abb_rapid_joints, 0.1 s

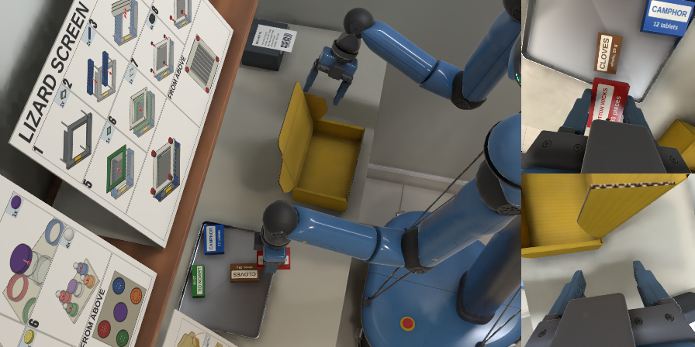R joints 12 1 112 29 -100 -98, 484 -194 979, 28 44 -86, 95 0 31, 76. L joints 9 9 106 -1 -109 6, 499 285 969, 11 3 -99, 26 -97 0, 50. Torso joints 777. Base. Camera 320 837 2506, 15 -44 -89, -96 -26 -3
T_ROB_R: MoveAbsJ [12.4,1.2,112.1,29.5,-100.2,-97.8], vmax, fine, tool0;
T_ROB_R: g_MoveTo 76.3;
T_ROB_L: MoveAbsJ [9.0,9.4,105.7,-0.9,-108.7,5.7], vmax, fine, tool0;
T_ROB_L: g_MoveTo 50.3;
Set_torso [777.3];
Set_base [0.0,0.0,0.0];

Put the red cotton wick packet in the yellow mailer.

T_ROB_R: MoveAbsJ [12.5,1.2,112.1,29.5,-100.2,-97.8], vmax, fine, tool0;
T_ROB_L: MoveAbsJ [3.6,3.9,113.1,-0.7,-110.7,7.7], vmax, fine, tool0;
T_ROB_L: g_MoveTo 45.9;
Set_base [0.1,0.1,0.0];
